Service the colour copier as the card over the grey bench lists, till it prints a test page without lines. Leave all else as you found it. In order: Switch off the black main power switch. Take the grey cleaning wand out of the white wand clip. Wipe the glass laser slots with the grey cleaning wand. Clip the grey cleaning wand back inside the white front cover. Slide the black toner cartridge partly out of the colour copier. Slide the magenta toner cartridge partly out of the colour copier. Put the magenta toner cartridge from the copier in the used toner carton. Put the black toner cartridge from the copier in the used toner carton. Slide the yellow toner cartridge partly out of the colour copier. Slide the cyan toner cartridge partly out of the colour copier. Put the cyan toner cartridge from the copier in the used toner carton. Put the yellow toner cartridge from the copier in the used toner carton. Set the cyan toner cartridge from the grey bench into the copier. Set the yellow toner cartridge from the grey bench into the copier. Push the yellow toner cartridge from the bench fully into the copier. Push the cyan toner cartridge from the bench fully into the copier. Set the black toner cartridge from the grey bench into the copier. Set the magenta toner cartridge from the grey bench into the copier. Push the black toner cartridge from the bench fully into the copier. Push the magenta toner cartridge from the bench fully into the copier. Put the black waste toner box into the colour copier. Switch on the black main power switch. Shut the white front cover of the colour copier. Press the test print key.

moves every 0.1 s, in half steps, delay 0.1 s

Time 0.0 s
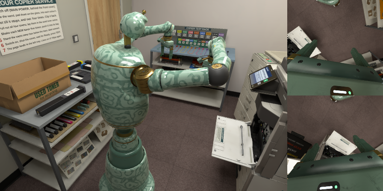C530 R597616486500600500457500590110e577574418 L546613595499600500458499591110e481573623

hold
R498500496504506501500 L502508511501506498500
R499502492509514502500 L504522528504516498500
R498508486514520501500 L507530538507526498500
R495516481520526500500 L509534537509532494500
R490524477524528501500 L511532528512534494500
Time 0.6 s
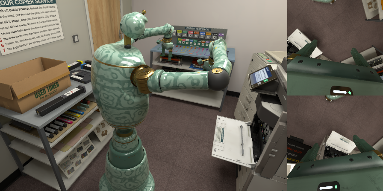C530 R597618484500600508468492595110e576577414 L547618601501600503471497596110e480577624

R487532478526526499500 L510526520514534495500
R489536479526526499500 L509522514515534496500
R487538480526526502500 L509522512515532496500
R487540480526524505500 L508522509517532498500
R488542483528524506500 L506520505517534501500
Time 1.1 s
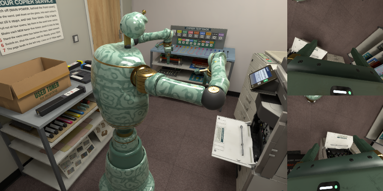C530 R594627478504595531493469595110e568589396 L550625606508599515503485599110e480585625

R486540485528524506500 L506518502517534501500
R488540486528524509500 L506516502517532501500
R490540487527522511500 L506516502516532502500
R490540490526522512500 L506518502518532503500
R492538491525522514500 L507518500518532503500
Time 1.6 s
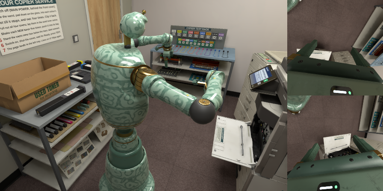C530 R591639474506584554517446582110e555594382 L552631607513595527534470589110e481590625

R492538491526522515500 L506516499516532505500e508526496
R492538494525522517500 L506516499516532505500
R492536497525522517500 L506518499516532505500
R496538499524522518500 L506518499516532505500
R497536500521520519500 L506518499516532505500
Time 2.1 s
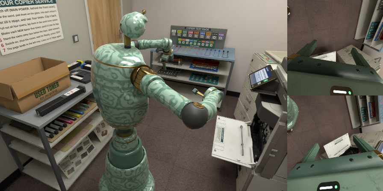C530 R589649473507570571543433561110e546594376 L554636607519591537560459569110e483597624

R499534502521520519500 L506516499518532506500
R499534504521522521500 L506516499518532506500
R500532507520522523500 L506518499516532505500
R502530511519522522500 L507518500516532505500
R505530514517522523500 L506518499518532506500
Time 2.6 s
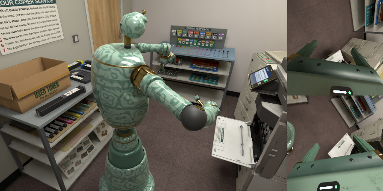C530 R589659475510557582566435537110e545596376 L556640607527586544580454539110e482602624

R506528515516522525500 L506518499518532506500
R508524519515522524500 L506518499518532506500
R510524523515524524500 L504520501518532506500
R512522527512524524500 L504520501516532505500
R515518529511524526500 L507520500516532505500
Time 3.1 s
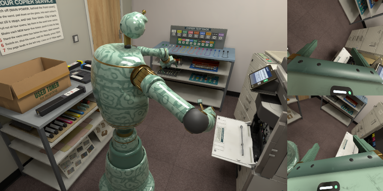C530 R591667480517547587585449511110e549603379 L558646607537580548590456505110e480608623

R519514532509526524500 L507520500518532506500
R521514536507528523500 L506520499518532506500
R523510540506528522500 L506520499518532503500
R524508541505528524500 L506520502518532503500
R526506542503528522500 L506520502516532505500
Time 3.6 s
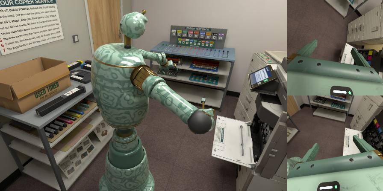C530 R597670490528546584594470485110e555609385 L560652607548574548588462470110e476612624

R529504542501530521500e537504541 L506522502518532506500
R529500542500530520500e536504542 L506522502518532503500
R527498543499530522500 L506522502518532503500
R528496546499530522500 L504522501518532503500
R529496547497530520500 L506524502519532502500
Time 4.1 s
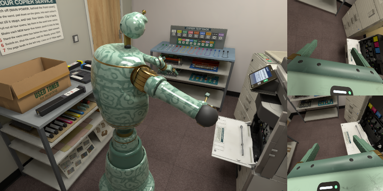C530 R605671502540552575591491459110e565610397 L562658607559568543575474439110e471614625

R524496538498526516500 L506522502517532501500
R518496529499520512500 L503522502518532503500
R511496516498512506500 L504524501519532502500
L506524502517532501500
L505524504517532501500
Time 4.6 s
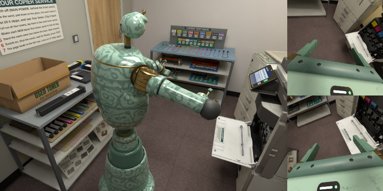C530 R610671510546559566582500443110e573610408 L564665608570563535553488416110e465614626

L503524502517532501500
L503520502514528501500
L502514501510522500500
L502508501506512499500
hold
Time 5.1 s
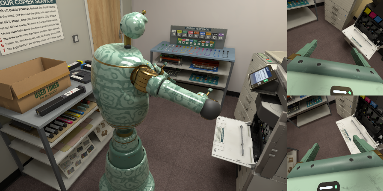C530 R610671510546559566582500443110e573610408 L565670609577559524530500405110e461614627

L498500499500500500500
hold
hold
R500502500 L500502500
R500508500e500512500 L500508500e502510501
R500518500e501522498 L500518500e499522502
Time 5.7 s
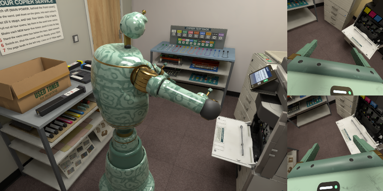C530 R610671510546559566582499443110e573610408 L565671609577559524530500404110e461614626

R500528500e504530498 L500526500e499534502
R500534500502500501500e504536498 L500534500e500542503
R500540500e504544498 L500542500e500548503
R500546500500500500500e506548499 L500546500500500500500e500550503
R499552502e506552499 L498552499e500552503
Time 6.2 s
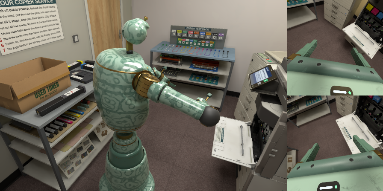C530 R610681510546559567582500443110e573619408 L565681609577559524530500404110e461623627

R499548502e506550499 L500548500e500552503
R498542499e505544496 L500542500e502546504
R498538499e505544496 L498540499e502544504
R500540500499500502500e507544498 L500540500e502546504
R500540500e507544498 L500538500e501544506
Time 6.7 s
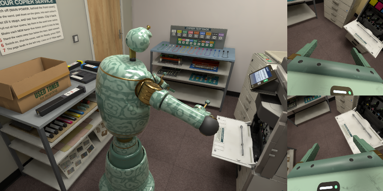C530 R610694510546559566582500443110e575632407 L565694609577559524530500404110e462637628

R500540500e507544498 L500538500e501544506
R498540499e507544498 L498538499e501544506
R500540500e507546498 L498542499e504544505
R500538500e507546498 L500540500499500502500e504544505
R498542499e507548498 L500542500e504546505
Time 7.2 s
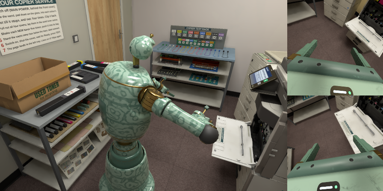C530 R610705510546560566582500443110e577644407 L565705609577559524530500404110e462649629

R498540499e507546498 L500540500e502544507
R499540502e507546498 L500540500e501546506
R500538500e507546498 L500538500e501544506
R498540499e507546498 L498540499e502544507
R498542499e507548498 L498542499e502546507
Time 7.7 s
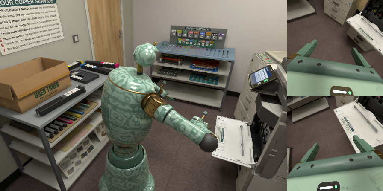C530 R610716510546560566582500443110e579657406 L565716609577560523530500404110e463662631

R500542500e507548498 L500542500e504546505
R500538500e507546498 L500538500e504542505
R500538500e507546498 L500538500e502542507
R500538500e507546498 L498540499e502544507
R500538500e507546498 L498538499e502544507
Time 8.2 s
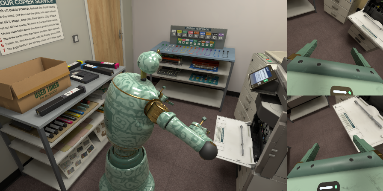C530 R611728510546560566582500443110e581670405 L565728609577560523530500404110e464674633

R497540500e507548498 L500538500e502544507
R499540502e507548498 L500538500501500498500e504544505
R498538499e505546496 L500538500e502544504
R498532499501500498500e505544496 L498534499e501542506
R500524500e506540495 L500524500e501536508
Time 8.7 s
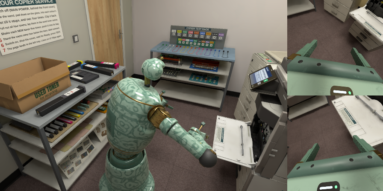C530 R610739510546560566582500443110e583683405 L565739609577559524530500405110e464686634

R500518500e505532496 L498518499e501528506
Re501518498 Le499518502
L498500499501500498500
L498500499
hold
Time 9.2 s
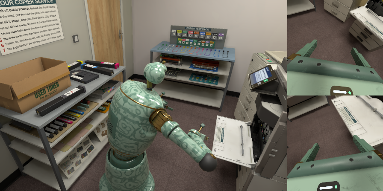C530 R610741510546559566582500443110e584690404 L565741608577559524530500405110e464692635

hold
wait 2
L500500500 B501501499
B502502497
B504503496
B505504495
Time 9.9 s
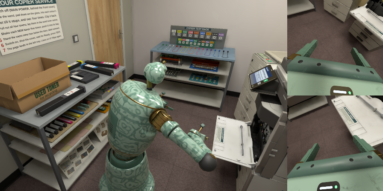C530 R611742510546559566582500443110e583690404 L565742609577559524529500404110e465692636

B506506493
B507507491
B509508490
B510509489
B511510487
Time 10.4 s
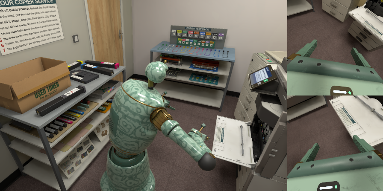C530 R613742510548559565580500440110e583690405 L571742610578559521527500404110e471692640

B512511486
B514512485
B515513483
B516514482
B517515481
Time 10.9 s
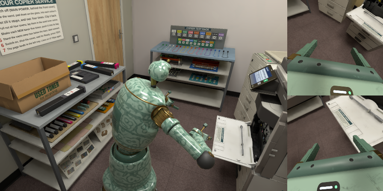C530 R618742511552559562577500436110e582690407 L581742613579559517521500402110e483692648

B518516480
B519516479
B520517478
B520518477
B521519476
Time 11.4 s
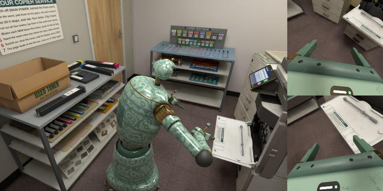C530 R625742511556559558572500430110e580690411 L596742616580559511513500401110e501692659

B522520475
B523520475
B523520474
B524520473
B524521473
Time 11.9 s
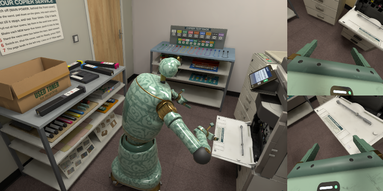C530 R633742511562559552564500424110e579690415 L614742618581559503504500400110e524692670

B525522472
B525522472
B525522472
B526522471
B526522471
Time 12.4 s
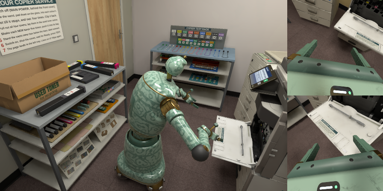C530 R641742509567559545556500417110e578690420 L635742618581559494493500400110e550692679

B526523471
B526523470
B526522471
B526522472
B525522472
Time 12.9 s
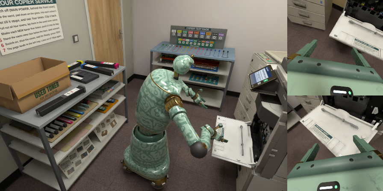C530 R650742506572559537546500411110e577690425 L656742615579559485482500402110e579692685

B525522472
B525522472
B524521473
B524520473
B523520474
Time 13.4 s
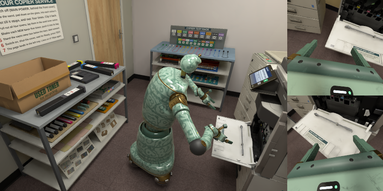C530 R659742503575559530536500407110e578690430 L676742611577559477472500404110e607692689

B522520475
B522519476
B521518476
B520518477
B520517478
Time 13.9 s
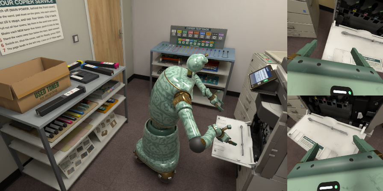C530 R666742499578559522527500404110e578690434 L693742605575559470462500407110e632692689

B519517479
B518516480
B517515481
B515513483
B514513484
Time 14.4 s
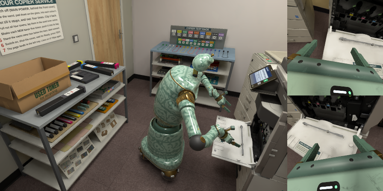C530 R672742496579559516520500402110e579690438 L707742599572559464455500411110e653692688

B513512485
B512511486
B511510487
B510508489
B509507491
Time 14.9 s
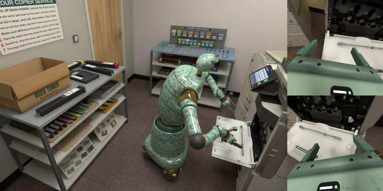C530 R676742493580559511514500401110e579690441 L717742594570559460450500413110e668692686

B507507492
B506506493
B505504495
B503503496
B502502497
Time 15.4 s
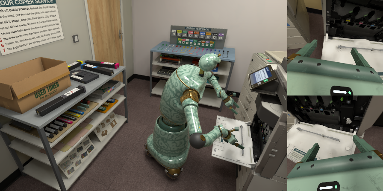C530 R678742491580559509511500401110e580690442 L722742591569559458448500415110e675692684

hold
hold
hold
R500500500500498500460 L503500500500500500460
R506504502500490500460 L525506497500496503460
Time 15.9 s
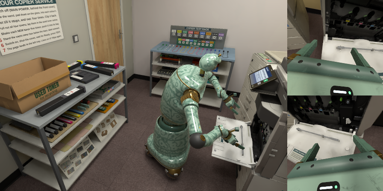C530 R678742491580559509511500401110e580690442 L723742590569559457447500415110e677692684

R512510504501480498460 L549514495502492504460
R518516506501472498462 L570522490504490505460
R521516506501468498500 L581526489502488507460
R522516507501464498500 L586526490502486507470
R522518507504464498500 L582524487504488505500
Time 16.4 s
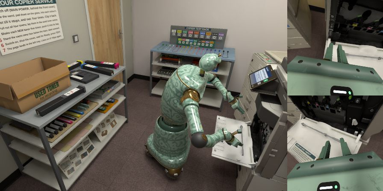C530 R682745492577558525530501405032e583687441 L737747588569563463454499411008e681697677

R522516507502464497500 L571522483502492504500
R522516507502464497500 L559518482
R520514503501466498500 L541508486
R520516500500466497500e589446518 L524500491
R519516502500464497500e577470524 L513498492
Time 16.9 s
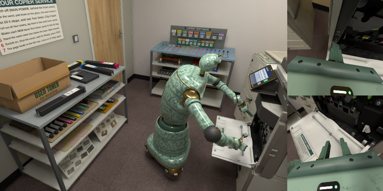C530 R688750494566555551560502420032e602673441 L755752584569565469459499409000e688701666

R516518505500464500500e571490526 L511496496
R518520506502464501500e561504529 L508496496
R519522505503464500500e557520531 L505496496
R519530505501466498500e552538534 L493490502
R516540505501468498500e544550538 L477484510
